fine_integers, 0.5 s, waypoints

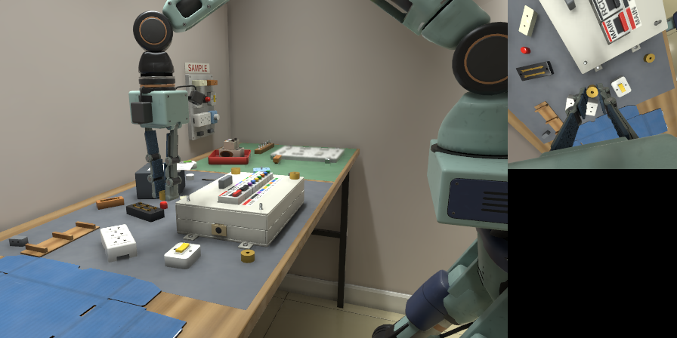R 569 135 891, 0 1 -100, -97 23 0, 23. Base. Camera 157 722 1093, 35 -91 -23, -93 -36 -2
56903,13545,89110,-19517,24604,90,2334,0,0,0

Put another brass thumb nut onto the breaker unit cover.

56215,11099,90497,-29340,11076,164,1225,2,-10,0
